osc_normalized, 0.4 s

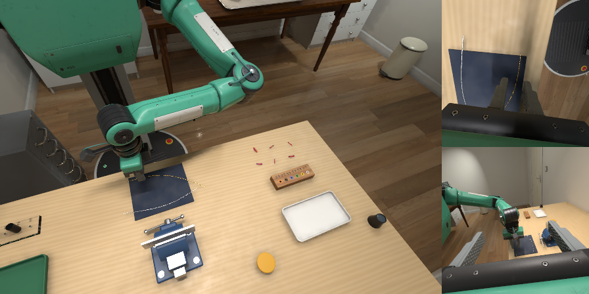R 435 -313 361, 22 97 -12, 97 -22 5, 110. L 470 -12 42, 1 0 -100, -97 23 -1, 26. Camera 864 7 632, -50 32 -80, 49 87 5

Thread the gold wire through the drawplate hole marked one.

[0.000, 0.000, 0.000, 0.000, 0.000, 0.000, -1.00, -0.028, -0.005, -0.121, -0.009, 0.009, 0.014, 0.74]
